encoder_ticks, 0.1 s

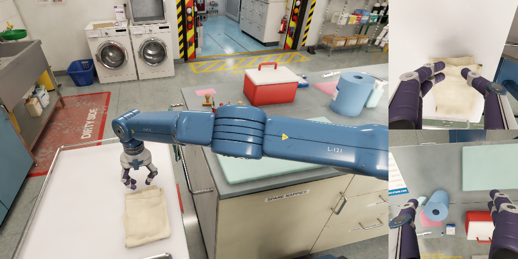R joints 162 0 76 0 -85 -90, 547 -225 422, 0 0 -100, 0 100 0, 126, tips 0 -75 146, 12 74 147, -12 74 147. L joints 141 73 48 -52 -68 48, 392 766 94, 1 4 -100, 0 -100 -4, 28, tips 0 23 146, 12 -23 147, -12 -23 147. Torso joints 783. Camera -136 678 676, 79 -15 -59, -21 -98 -3
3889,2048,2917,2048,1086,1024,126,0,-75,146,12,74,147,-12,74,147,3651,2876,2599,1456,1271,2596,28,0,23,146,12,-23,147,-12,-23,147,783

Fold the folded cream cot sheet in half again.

3890,2048,2918,2048,1086,1024,126,0,-75,146,12,74,147,-12,74,147,3652,2878,2613,1462,1284,2591,20,0,18,145,12,-19,147,-12,-19,146,783
